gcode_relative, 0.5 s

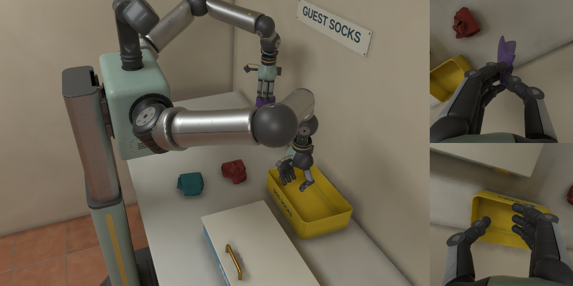R 502 -302 202, 1 0 -100, -32 95 0, 38, tips 0 -29 145, 23 27 147, 0 27 146, -23 27 146. L 588 123 298, -1 -1 -100, 55 83 -2, 0, tips 0 11 145, 23 1 145, 0 -7 148, -23 3 145. Base. Camera -48 -1065 1017, 27 77 -58, 94 -33 -1

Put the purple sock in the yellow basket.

T1 G91 G1 X0.1 Y-0.5 Z-0.2 A0.0 B0.0 C0.0 S38.8
T2 G91 G1 X-6.1 Y-52.9 Z17.7 A0.8 B-0.5 C0.0 S0.0
